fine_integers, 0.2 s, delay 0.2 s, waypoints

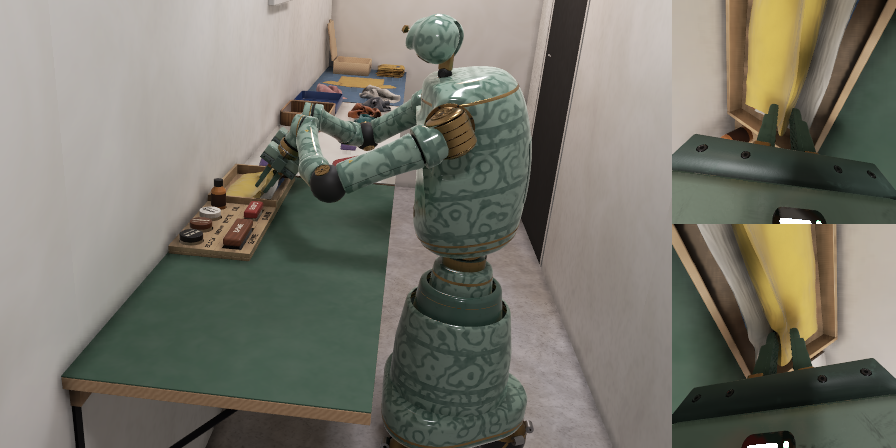R 600 -150 57, 56 1 -83, 83 -1 56, 18. L 597 16 55, 55 0 -84, -84 1 -55, 18. Base. Camera 232 1841 674, 8 -93 -36, -99 -10 6
60016,-14984,5715,18893,18813,5920,1809,59685,1633,5464,-18844,18992,-5667,1761,0,0,0

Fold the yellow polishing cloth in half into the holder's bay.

59783,-15049,6158,18882,18800,5932,1809,59466,1699,5967,-18835,18983,-5669,1757,1,-70,0
